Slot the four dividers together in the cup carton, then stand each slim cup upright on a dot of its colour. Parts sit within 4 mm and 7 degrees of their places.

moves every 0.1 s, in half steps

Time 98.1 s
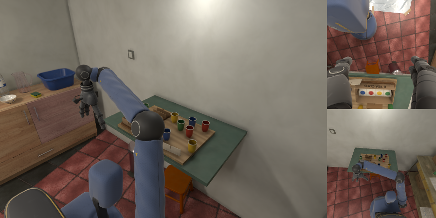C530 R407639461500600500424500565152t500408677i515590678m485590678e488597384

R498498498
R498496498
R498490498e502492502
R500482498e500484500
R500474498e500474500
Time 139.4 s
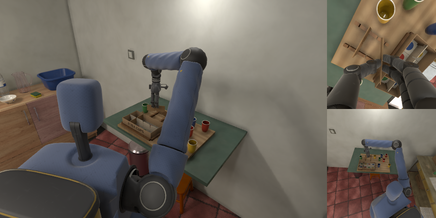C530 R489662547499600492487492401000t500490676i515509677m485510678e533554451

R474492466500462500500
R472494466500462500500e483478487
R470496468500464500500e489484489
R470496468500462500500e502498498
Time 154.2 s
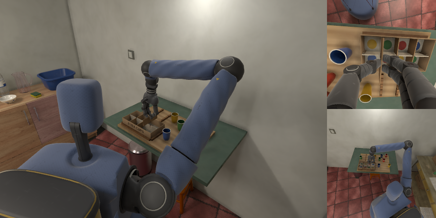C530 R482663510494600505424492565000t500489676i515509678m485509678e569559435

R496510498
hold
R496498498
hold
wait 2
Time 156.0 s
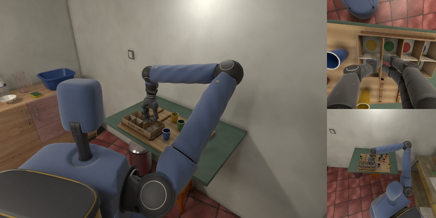C530 R482672510494600506423492563000t500489676i515509678m485509678e570564438

R496518498
R498514498e502506504
R498508498
hold
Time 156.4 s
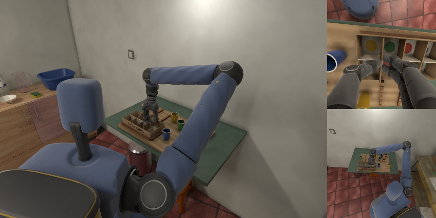C530 R482674510494600505423492563000t500489676i515509678m485509678e571565439

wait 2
Rt500509496i500493497m500492497
Rt500501500i500499500m500499500
Rt500499500i500501500m500501500
Rt500498500i500503500m500503500
Rt500497499i500504499m500504499
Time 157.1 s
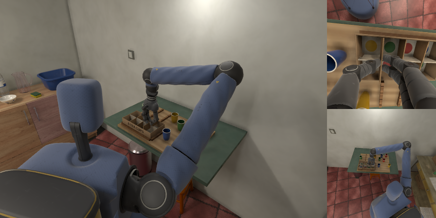C530 R482674510494600505423492563001t500487677i515511678m485511679e571565439

Rt500494500i500506500m500507500
Rm500506500
hold
Rt500499500m500501500
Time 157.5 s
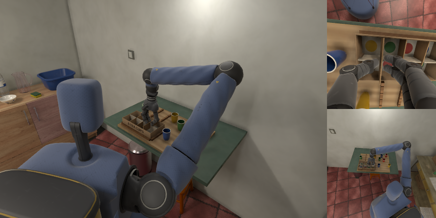C530 R482675510494600505423492563013t500482677i515517678m485517678e571565439

hold
R496488498498500496500
R496472498493500490500
R496462498489502485500e441456506
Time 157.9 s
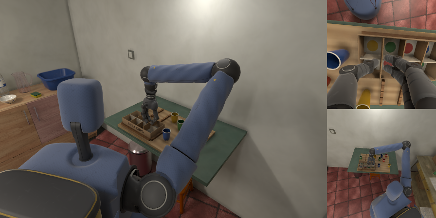C530 R482672510497600503423496563013t500482676i515517678m485517678e567563440

R502464494487502485500e430440496
R507474488489502485500e438446492
R513488487491500487500e460472498
R511502491495500492500e480494507
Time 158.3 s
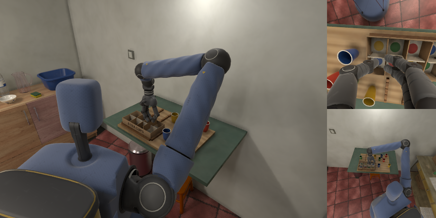C530 R484667507507600494424509564013t500482676i515517678m485517678e555552439

R506514496e495506510
R498524498e501514514
R496534498e503522518
R496536498e505524518
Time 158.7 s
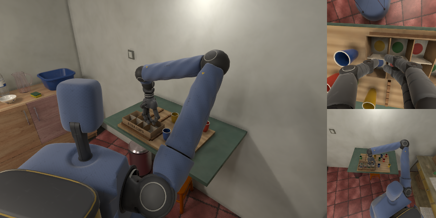C530 R485673507508599494424510564012t500482676i515516678m485516678e555554441

R496534498e505522516
R496524496
R496512496i500502501m500502501
Ri500504502m500505502
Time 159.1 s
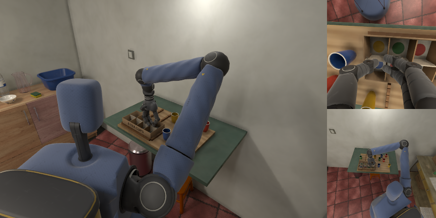C530 R484676507508600494424510564010t500482676i515514677m485514677e555556442

R498510498498500500500i500505502
Ri500505503m500506503
Ri500506503m500507503
R496500496t500490501i500516503m500517503
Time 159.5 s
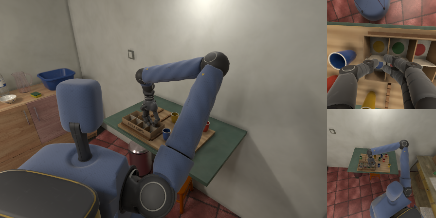C530 R484676507508600494424510564011t500481676i515514677m485514677e555556442

R498484496t500479500i500528502m500529502
R509466489500492500500t500478500i500533501m500534500
R528454476502480504500t500487500i500529499m500529499
R549454459502468506500t500495500i500506499m500506499e558476437
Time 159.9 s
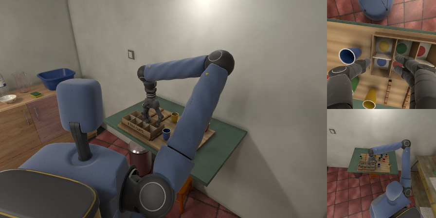C530 R487670505507600495420509559064t500460677i515546678m485547678e559554437

R561466452502464506500i500495500m500494500e566482430
R563478452502462506500i500491500m500491500e572494430
R563488452503462508500m500494500e576504431
R559492454504464506500
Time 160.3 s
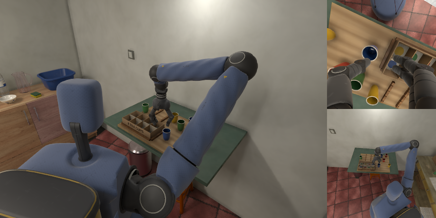C530 R503665494502600499405502531059t500459677i515541678m485541678e574551421

R553498457504470504500
R538506470502480502500
R517514483500490502500
R502514496
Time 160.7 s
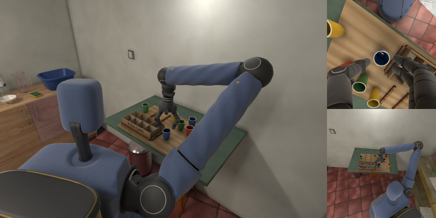C530 R509667489499600500402499519059t500459677i515540678m485540678e585554413

hold
hold
hold
hold
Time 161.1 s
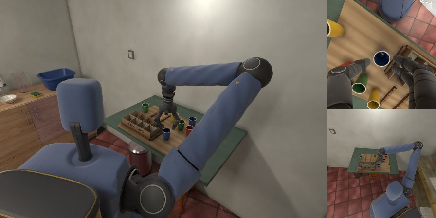C530 R509668489499600500402499519059t500459677i515540678m485540678e585554413

R498498498
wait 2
R496514496500500498500
R496528494e501512512
R496530496e501512512
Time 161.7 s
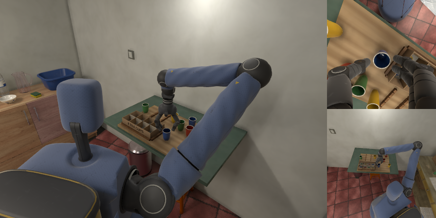C530 R509671488500600500402500519059t500459677i515540678m485540678e585555414

R498520498
R498510498
hold
hold
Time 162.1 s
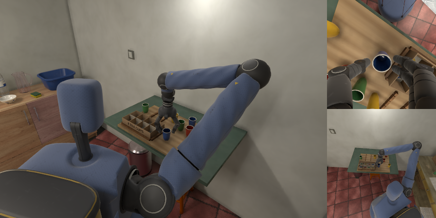C530 R509675488500600500402500519059t500459677i515540678m485540678e585556415

hold
Rt500505500i500495500m500495500
hold
Rt500506500i500495500m500495500
Rt500506500i500495500m500495500
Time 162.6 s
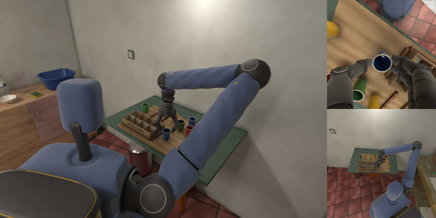C530 R509675488500600500402500519049t500464677i515535678m485535678e585556415

Rt500506500i500495500m500495500
Rt500501500i500499500m500499500
Rt500505498i500497499m500497499
Rt500510497i500493498m500493498
Rt500513496i500491498m500491498
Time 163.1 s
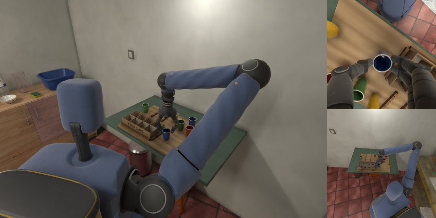C530 R509675488500600500402500519045t500466677i515534678m485534678e585556415

Rm500491498
R498490498t500512497i500491498m500490498
R498476498
R494452504500496500500
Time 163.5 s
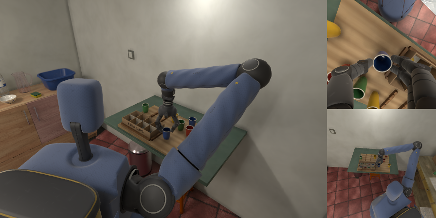C530 R509672488500600500402500519045t500467676i515534678m485534678e585556415

R487426513500488500500e477468485
R474420530500480500500e458460497
R459430552500476498500
R448452569500476498500
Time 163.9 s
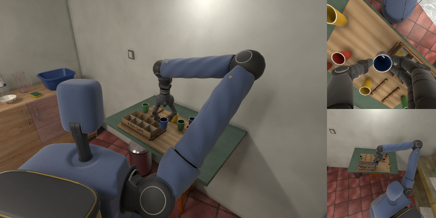C530 R503657497500600500400500504045t500467676i515534678m485534678e577548414

R443474575500478500500
R450492565500482500500
R463504550500486500500e455500543
R476510531502492500500
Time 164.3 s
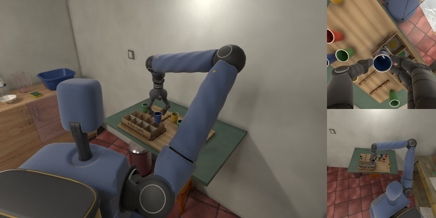C530 R495656510500600499400500492045t500467676i515534678m485534678e564546425

R487514511
R494510502
R498504498
hold
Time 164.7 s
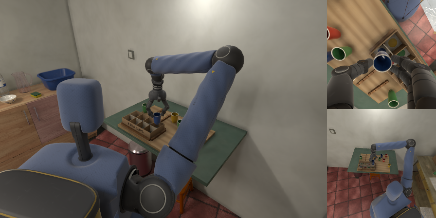C530 R494658511500600500400500492045t500467676i515534678m485534678e563547427

hold
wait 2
R498510500
R498526502
R498544502
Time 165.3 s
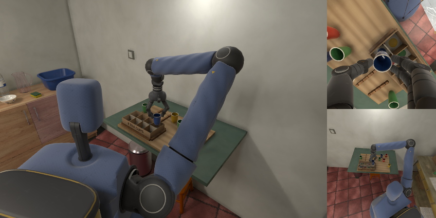C530 R494661511500600500400500492045t500467676i515534678m485534678e563549429

R498552500e507526522
R498548498
R496536496
R498524498
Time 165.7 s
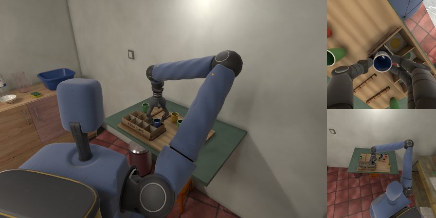C530 R494672511500600500400500492045t500467676i515534678m485534678e565553433

R498514498
hold
hold
hold
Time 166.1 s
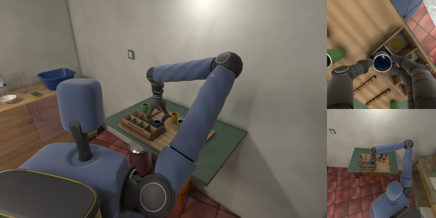C530 R494674511500600500400500492044t500467676i515534678m485534678e565554433

Rt500509498i500493498m500493498
Rt500503500i500498500m500497500
Rt500499500i500501500m500501500
Rt500498500i500502500m500502500
Rt500497500i500503500m500504500
Rt500496500i500504500m500504500
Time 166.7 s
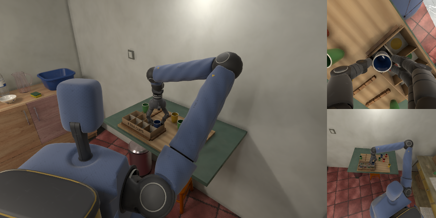C530 R494674511500600500400500492051t500463677i515536678m485537678e565554433

Rt500495500
hold
hold
Ri500501500
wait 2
R498482498
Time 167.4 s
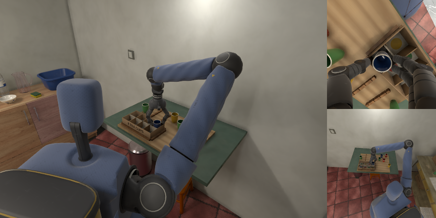C530 R494674511500600500400500492057t500459677i515539678m485539678e565554433

R500462496
R519444479e512476463
R541438456e532472440
R562454436e554484429
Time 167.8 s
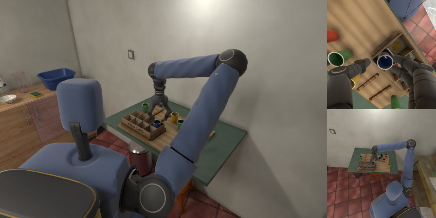C530 R497666508500600500400500492058t500459677i515539678m485539678e569549425

R575480426e569500426
R581498423e573510426
R581502423e573514424
R579502423e571518424
